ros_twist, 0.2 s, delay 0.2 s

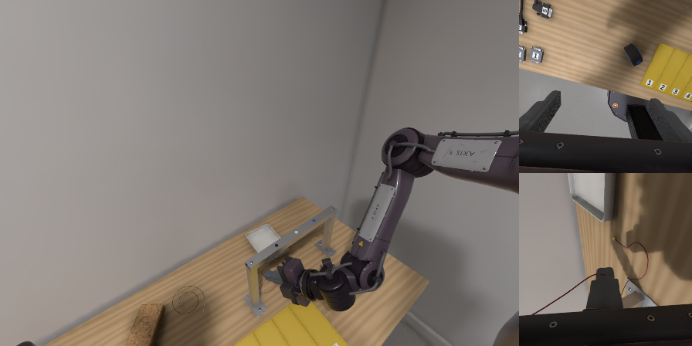R 512 -100 58, 86 11 -50, -51 2 -86, 0. L 424 320 344, 0 0 -100, 0 -100 0, 110. Base. Camera 245 194 671, 59 -60 -55, -73 -68 -4

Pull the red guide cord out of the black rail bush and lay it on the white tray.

right_twist: {linear: {x: 0.000, y: 0.000, z: 0.000}, angular: {x: 0.00, y: 0.00, z: 0.00}}
right_gripper: {position: 0.024}
left_twist: {linear: {x: 0.000, y: 0.000, z: 0.000}, angular: {x: 0.00, y: 0.00, z: 0.00}}
left_gripper: {position: 0.110}
cmd_vel: {linear: {x: 0.000, y: 0.000}, angular: {z: 0.00}}
